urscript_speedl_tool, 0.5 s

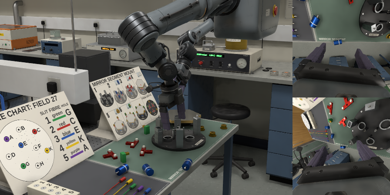R 112 459 1674, -34 77 -55, 40 64 65, 94. L 99 508 1440, 13 99 7, 62 -14 78, 94. Base. Camera 695, -1 27 96, 100 2 0

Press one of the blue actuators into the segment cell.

speedl(in_tool([0.000, 0.000, 0.000, 0.00, 0.00, 0.00]), a=5) # right
rq_move(0) # right
speedl(in_tool([-0.056, 0.049, 0.035, 0.15, -0.01, 1.36]), a=5) # left
rq_move(0) # left
set_base([0.000, 0.000, 0.000])
